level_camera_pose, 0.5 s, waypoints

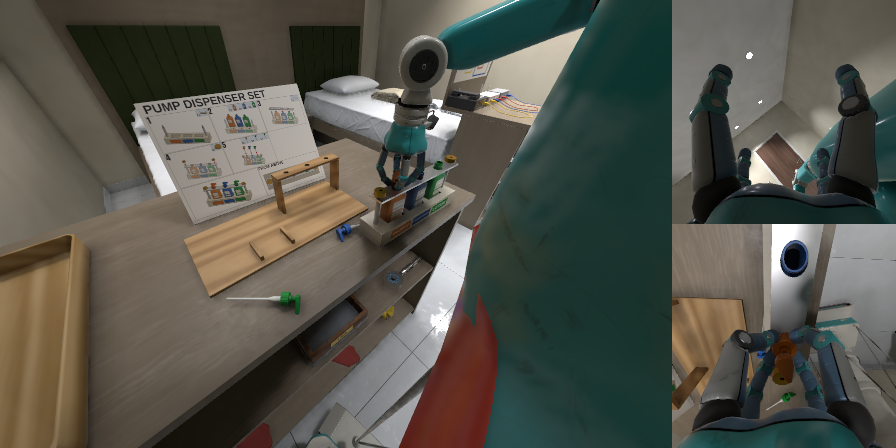R 136 257 436, 0 100 1, -6 1 -100, 20, tips 0 -16 123, 17 0 123, 0 17 123, -17 0 123. L -185 -282 -72, 81 -57 -12, -3 17 -98, 126, tips 0 73 123, 73 0 123, 0 -73 123, -73 0 123. Base. Head -52 41. Camera 1178, 0 66 75, 100 0 0
R534564359500600501494501400020t500500500i500500500m500500500r500500500 L454430232581443488497517402126t500500500i500500500m500500500r500500500 B500500500 E500500

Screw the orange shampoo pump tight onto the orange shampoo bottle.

R534564359501600501409501458005t500511495i482500491m500482491r516500492 L454430232582444488498517402126 E501500
